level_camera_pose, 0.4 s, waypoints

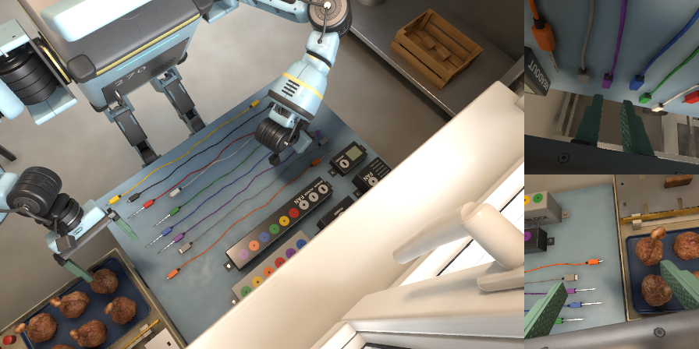R -306 796 140, 41 82 -40, -70 0 -72, 110. L 159 934 531, 53 71 47, -65 -1 76, 22. Base. Camera 991, 2 92 39, 100 -3 0
R424699285541582460430500428110 L540734383553571547435499576022 B500500500

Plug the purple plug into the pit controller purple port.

L546744386554571546436499577022
